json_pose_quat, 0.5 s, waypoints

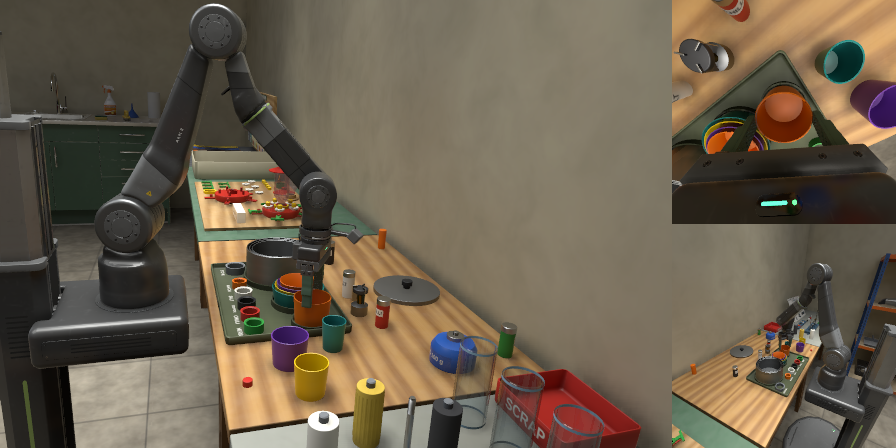R 429 -159 79, 0 0 -100, -51 -86 0, 81. Base. Camera 142 -1135 533, 31 91 -28, 95 -30 6
{"arm": {"position": [0.429, -0.159, 0.079], "rotation": [0.000, 0.965, -0.263, -0.001], "gripper": 0.081}, "base": [0.000, 0.000, 0.000]}

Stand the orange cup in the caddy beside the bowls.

{"arm": {"position": [0.429, -0.159, 0.073], "gripper": 0.096}}
